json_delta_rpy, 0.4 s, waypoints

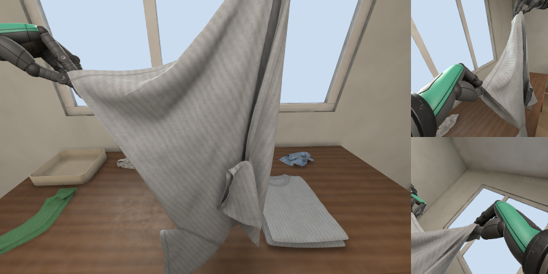R 455 -141 1571, 51 65 -56, 24 52 82, 0, tips 17 38 125, 21 52 126, 5 49 126, -12 47 121, -28 49 109. L 441 211 1363, 10 -66 -74, -73 46 -51, 0, tips 14 -43 124, 22 -50 126, 4 -49 126, -13 -47 122, -28 -49 110. Base. Head -3 25. Camera 114 -5 1416, 88 -5 -46, -5 -100 0

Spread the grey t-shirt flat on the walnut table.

{"right": {"position": {"x": 4.1, "y": -20.5, "z": -13.0}, "rotation": {"roll": 0.9, "pitch": 1.8, "yaw": -6.2}, "thumb": {"thumb_x": 4.6, "thumb_y": 44.7, "thumb_z": -26.6}, "index": {"index_x": -3.4, "index_y": -27.4, "index_z": -14.2}, "middle": {"middle_x": -0.4, "middle_y": -12.5, "middle_z": -7.4}, "ring": {"ring_x": 0.0, "ring_y": -0.1, "ring_z": -0.1}, "little": {"little_x": 0.1, "little_y": 0.0, "little_z": 0.0}}, "left": {"position": {"x": 10.4, "y": 3.7, "z": 55.8}, "rotation": {"roll": 3.0, "pitch": -10.5, "yaw": 10.5}, "thumb": {"thumb_x": 6.7, "thumb_y": -39.3, "thumb_z": -24.3}, "index": {"index_x": -3.8, "index_y": 25.2, "index_z": -13.7}, "middle": {"middle_x": 0.9, "middle_y": 12.8, "middle_z": -7.0}, "ring": {"ring_x": 0.0, "ring_y": -0.3, "ring_z": 0.0}, "little": {"little_x": 0.1, "little_y": 0.0, "little_z": 0.0}}, "base": {"forward": -0.2, "left": -0.6, "turn_left": 0.0}, "head": {"pan": 0.3, "tilt": -0.6}}
